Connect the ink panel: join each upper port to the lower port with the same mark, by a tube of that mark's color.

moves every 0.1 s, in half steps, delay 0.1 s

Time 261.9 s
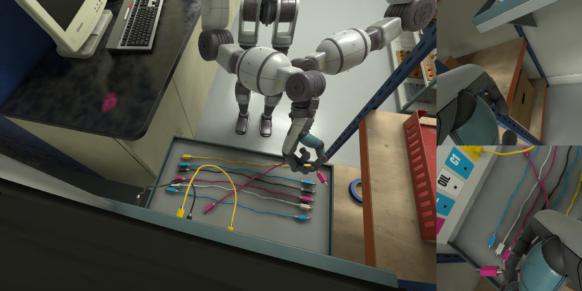C563 R567656307560545434427564477000t526545634i528563635m509555579e491645439 L576709379500600500464500593017t524468633i526416635m509446593e670634451

R508498440510524476500e505456434
R495498414509522479500e485434409
R486500396509522479500e480418398
R485500392509522479500e484408398
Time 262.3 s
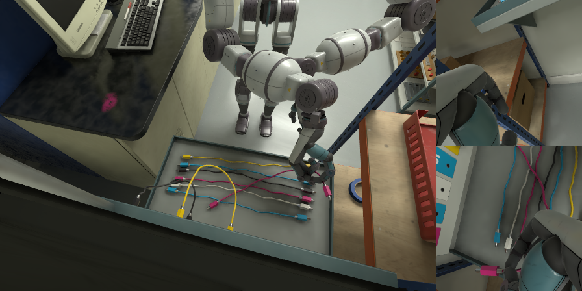C563 R569656295555540427436577494000t525545634i528563635m509555579e494638428 L576709379500600500464500593017t524468633i526416635m509446593e670634451

R482498397509520481500e498412409
R481496408508516485500e521428432
R484498426506510490500e530444452
R488498443504506493500e527454463
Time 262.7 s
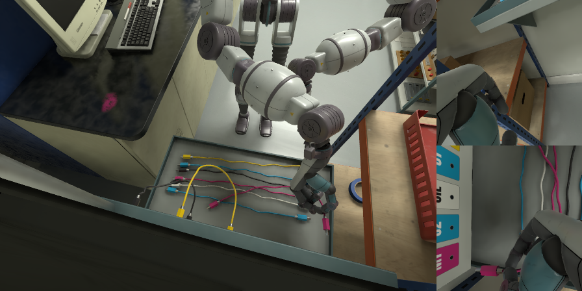C563 R565656274549537421448585507000t525545634i528563635m509555579e494621410 L576709379500600500464499593017t524468633i526416635m509446593e670634451

R491498461e516466475
R494500477501502498500e510480483
hold
hold
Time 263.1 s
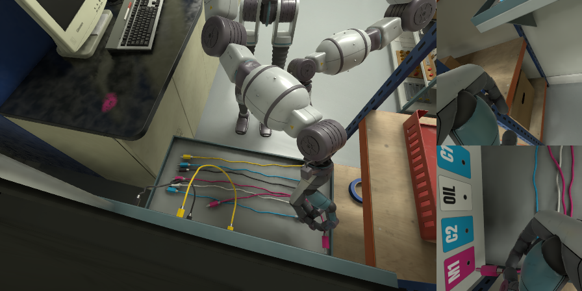C563 R564656265548537420451587511000t525545634i528563635m509555579e498613405 L576709379500600500464499593017t524468633i526416635m509446593e670634451

R500500500
hold
hold
R498500494500504500500e515502502
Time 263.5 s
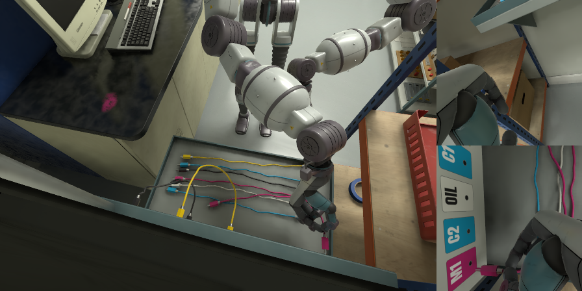C563 R563655264548536420452587511000t525545634i528563635m509555579e499613404 L576709379500600500464500593017t524468633i526416635m509446593e670634451

R495504491500508500500e530504504
R497506490501510502500e535502505
R495506489501508502500e530500502
R497504490500506500500
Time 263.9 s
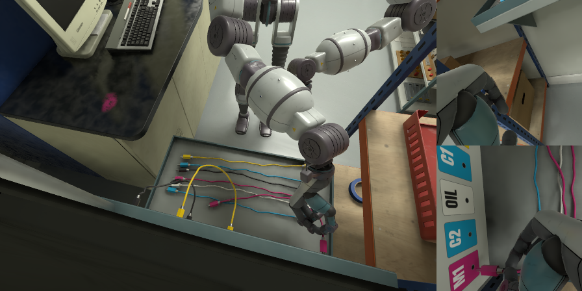C563 R563656262544537418452587513000t525545634i528563635m509555579e503613405 L576709379500600500464500593017t524468633i526416635m509446593e670634451

R495504491
R498502492
R500502494
R503506495
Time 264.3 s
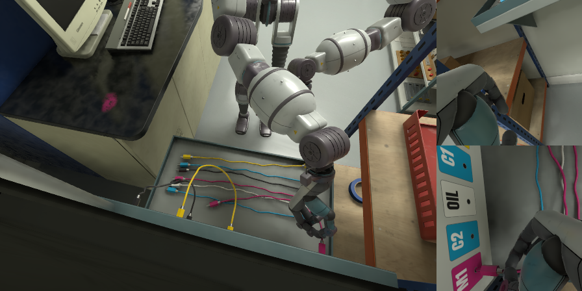C563 R562657260542537417452587514000t525545634i528563635m509555579e506613404 L576709379500600500464500593017t524468633i526416635m509446593e670634451

R503506495
R501504496
R498500494
hold
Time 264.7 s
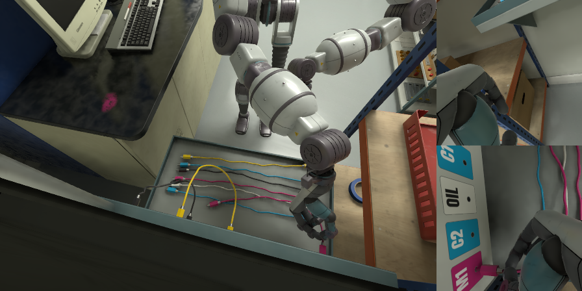C563 R562658259542537417452587514000t525545634i528563635m509555579e507611404 L576709379500600500464500593017t524468633i526416635m509446593e670634451

hold
hold
hold
R499500498
R498500492
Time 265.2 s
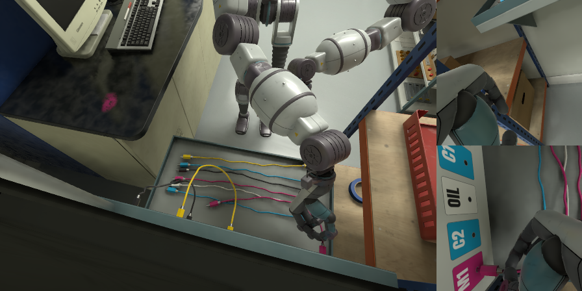C563 R562658259542537417452587514000t525545634i528563635m509555579e508611403 L576709379500600500464500593017t524468633i526416635m509446593e670634451

R497500488
R498500486
R498500486
R495500483
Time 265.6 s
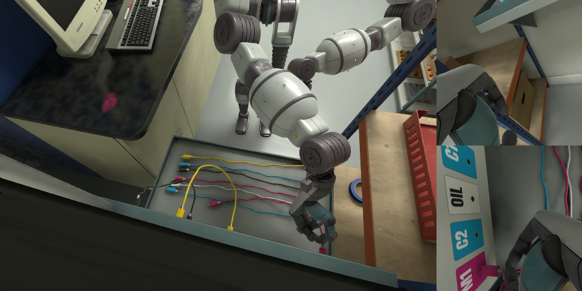C563 R562658257542537417452587514000t525546634i528563635m509555579e509609402 L576709379500600500464500593017t524468633i526416635m509446593e670634451

R498504484
R497504480
R496504478
R494504479
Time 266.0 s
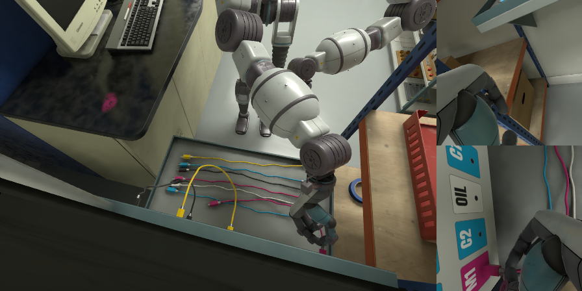C563 R562657256542536417453587514000t525545633i528563635m509555579e510607401 L576709380500600500464500593017t524468633i526416635m509446593e670634451

R493504475i506476481
R493504473
hold
hold
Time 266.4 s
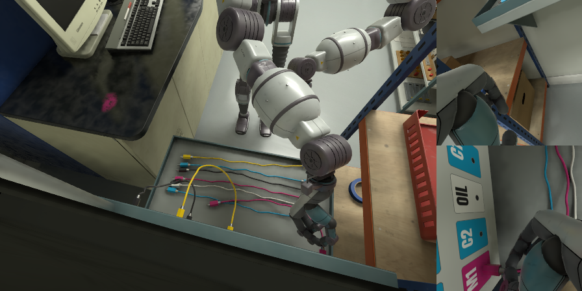C563 R562657255542536417453587514000t525546633i528563635m509555579e511606401 L576708380500600500464500593017t524468633i526416635m509446593e670634451

hold
R494504479t503527484
R496504485
R497504488
R498506494
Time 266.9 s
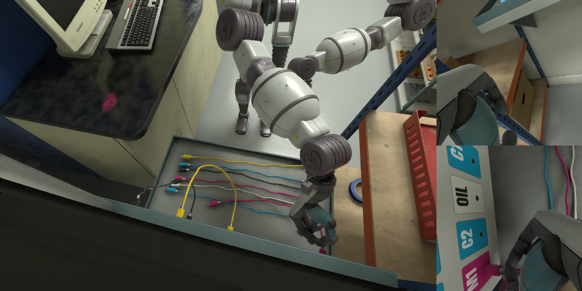C563 R561657255542536417452587514000t525545633i528563635m509555579e511607401 L576708380500600500464500593017t524468633i526416635m509446593e670634451

R500506500
R503506503
R504504505
R504504505
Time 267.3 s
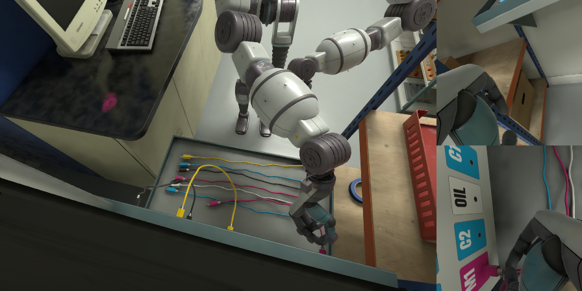C563 R561657256542536417452587514000t525545633i528562635m509555579e510608402 L576709379500600500464500593017t524468633i526416635m509446593e670634451

R504506505i506476480
hold
R503504503
hold
hold
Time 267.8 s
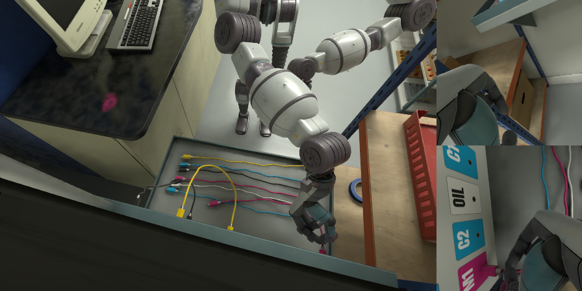C563 R562657257542536417453587514000t525545634i528562635m509555579e509609402 L576709379500600500464499593017t524468633i526416635m509446593e670634451

R502504501t502521487i504483486m500500502
Rt500505496i501502495m500500507e493496496
R502504501t499490499i498518499m500498510
R500504500t498486501i497522501m500500507
Rt498485501i497518502m499500507
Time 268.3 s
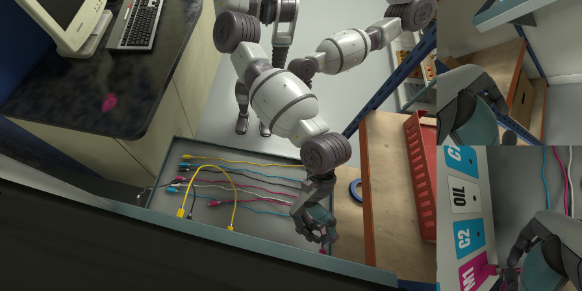C563 R562658257542537417452587514002t525541632i528573634m509554587e508608401 L576709379500600500464499593017t524468633i526416635m509446593e670634451

Rt499492501i499507501
Rt500499500
R500502500
Ri500499500 Lt500499500i500501500
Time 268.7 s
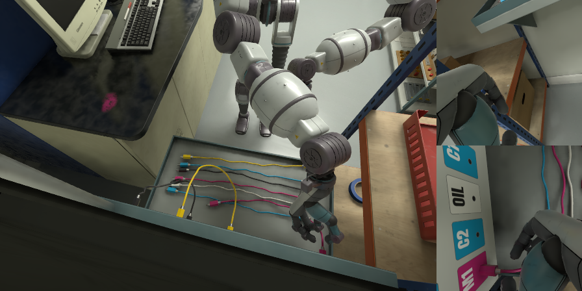C563 R562658257542537417452587514018t524531634i526585635m508554592e508608402 L576709379500600500464500593017t524468633i526416635m509446593e670634451

R501500502 Lt500496500i500505500
R498496507 Lt500495500
R494492514 Li500505500
R489484522
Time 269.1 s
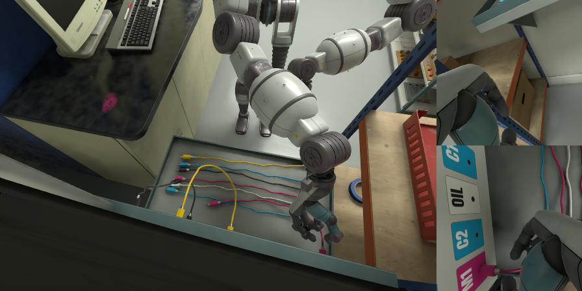C563 R562657258542537417452587514017t524532633i526584635m508554592e508609402 L576709379500600500464500593011t524464633i526420635m509446593e670634451

R485474535501498502500 Lt500499500i500502500
R481464551501494504500e443540526 Lt500499500
R472454566502492506500e428542532 L493492496499502502500t500501500
R467446576502490508500e423542536 L480482489498502507500t500499499i500503499m500500499
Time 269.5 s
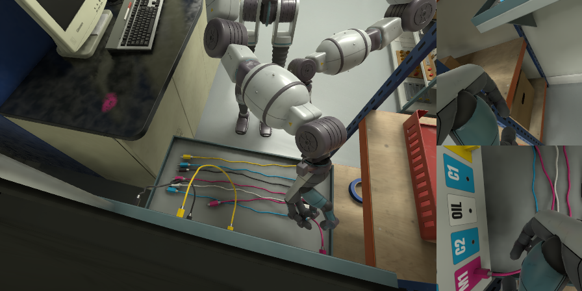C563 R558651267543538418450586514017t524532633i526584635m508554592e500616406 L576709379499600500464499593008t524462634i526423636m509446593e670634451

R465442582502490508500e425538535 L463466479494504516500t500500499i500500499m499500500
R465442584502490508500e427530535 L448452469492506525500t500498500i500499500
R465438584502490508500e432522531 L439438459492506531500m500500501
R467438584503488510500e435516528 L431434455491506534500
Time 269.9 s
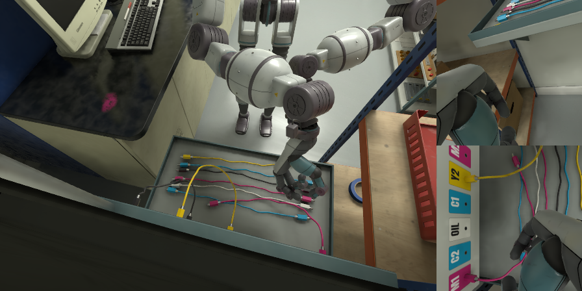C563 R551639284546542422444582511017t524532633i526584635m508554592e484624414 L567701374486599496467499594007t524461633i526423635m508446593e670633450

R467444584503488510500e439512525 L428436458491508536500
R466442580503488510500e441506520 L430436455491508536500
R469448569505486511500e445496513 L429434453491508536500
R474464557506482515500e452490505 L427434454489506536500
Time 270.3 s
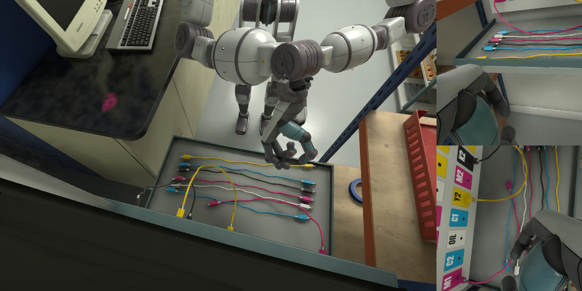C563 R544627302549546426438578507017t524532633i526584635m508554592e471627419 L551687364462592492473498596006t524461633i526422635m508446593e669633446

R482476538505478519500e458482497 L427440454489506536500
R486486525506474523500e464474489 L427450452489508536500
R490490515509472525500e467468484 L422466449490508538500
R490494515509470525500e469468484 L417486446490508538500
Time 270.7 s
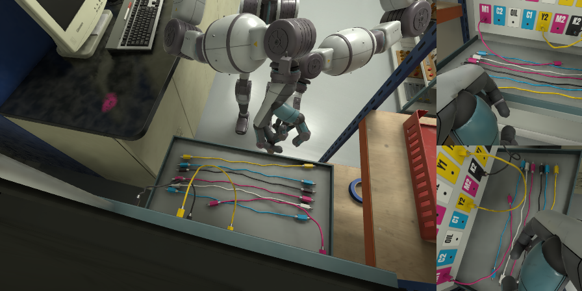C563 R540623310552556436426568499017t524532633i526584635m508554592e462623419 L534674354440579488478498598006t524461633i526422635m508446593e664635442

R490496515509470525500e470468483 L414506443492506538500
R492494515507470525500e470466483 L415514439491506534500
R492492515507470525500e464454477 L425524430491504527500
R492494517507470525500e465452479 L436530420495502518500
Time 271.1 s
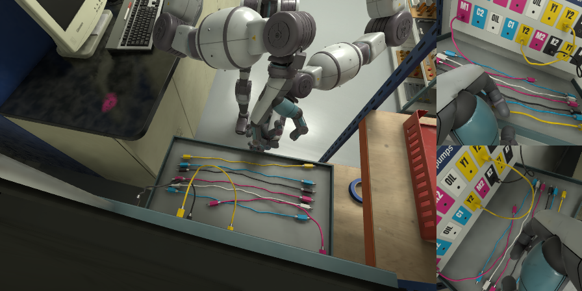C563 R538623314553569450417553485017t524532633i526584635m508554592e456617415 L516674341422561487484500599006t524461633i526422635m508446593e652640439

R490494515507472525500e472458481 L449532412496500509500
R492492517507472525500 L460524407
R486492523509472525500 L471520409
R481488528509472525500 L477510409e452474432
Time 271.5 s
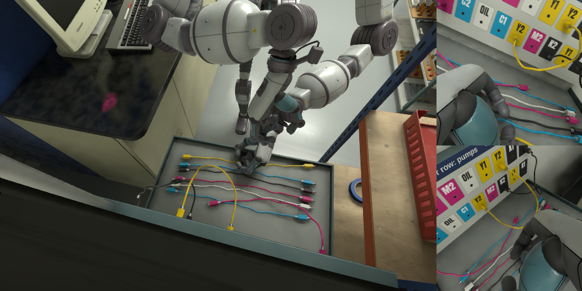C563 R536622318548580464413538470017t524532633i526584635m508554592e449608412 L506680323418556487485501599006t524461633i526422635m508446593e637642430

R471482537507472525500 L479504408
R463480546507472525500 L479502410
R456478552508472523500 L481502416
R454476552508472523500e442458510 L482500420
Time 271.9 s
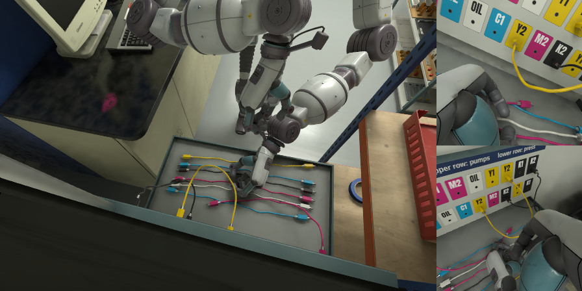C563 R529619327538590477415524454017t524532633i526584635m508554592e442601411 L501681304418556487485501599006t524461633i526422635m508446593e627636415

R455476554509470525500e435434505 L487502437
R456474552507470527500e430408501 L491500459
R456474552507470527500e430394501 L497500480
R457474553509470525500e435390505 L500500494
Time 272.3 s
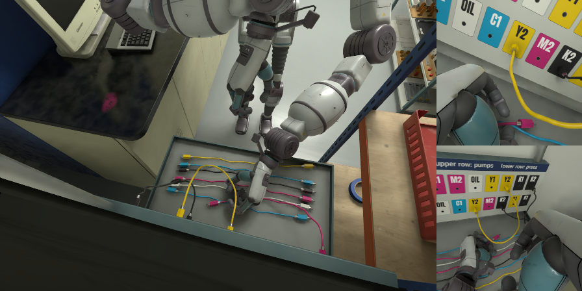C563 R519614339524596487423511437017t524532633i526584635m508554592e429589413 L499680293418556487484501599006t524461633i526422635m508446593e619630406

R455474554509470525500e443412512
R455474554509470526500e452422515 L500498500500500500500
R457480553509470526500e455422519
R457474553507472525500e458428522
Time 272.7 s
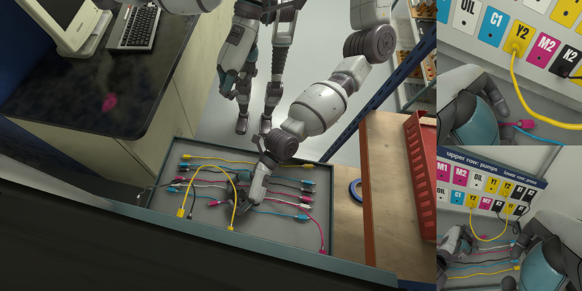C563 R509610351507600496437501422017t524532633i526584635m508554592e416570415 L499681293418556487484501599006t524461633i526422635m508446593e619630405

R457474553507472525500e462446527
R457480555509472526500 L501504502
R457476553509472526500
R457478555509472525500
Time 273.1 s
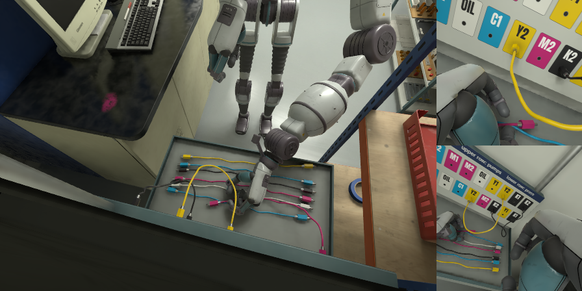C563 R499605362488599500455494411017t524532633i526584635m508554592e408558420 L499680292418556486484501599006t524461633i526422635m508446593e618629405

R459480553508474523500
R460482550508476523500
R469486540505482517500
R480490526503488512500e484480519
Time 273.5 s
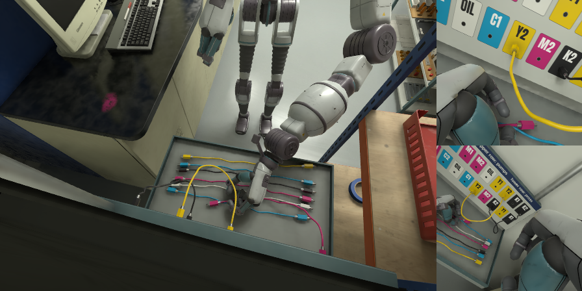C563 R489601373472596501473493404017t524532633i526584635m508554592e401552428 L499681292418556487484501599006t524461633i526422635m508446593e618629405

R491494513504494505500
hold
hold
R499502498500500500500
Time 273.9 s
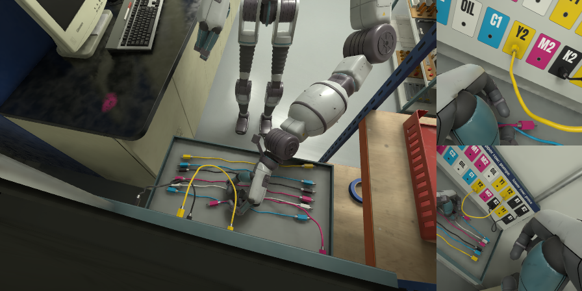C563 R488600376468595501477493403017t524532633i526584635m508554592e399549430 L499681292418556487484501599006t524461633i526422635m508446593e618629405

hold
Lt500501500i500499500
L496500499503496497500t500505500i499496500
L489500497506490492500i499496500
L478498494511482487500
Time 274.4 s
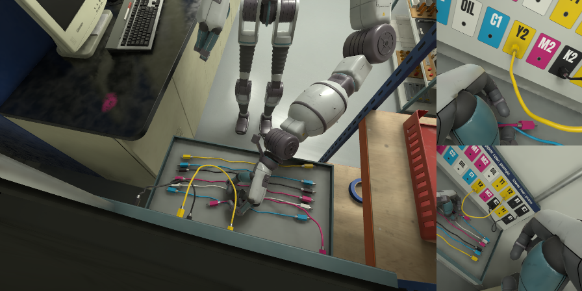C563 R487600376468595501478493403017t524532633i526584635m508554592e399549430 L499681292419557486483500599009t524462633i526421635m508446593e618629405

L473498493516474483500e444510501
L469496492519470480500
L468496490519470478500
L468496488518470476500
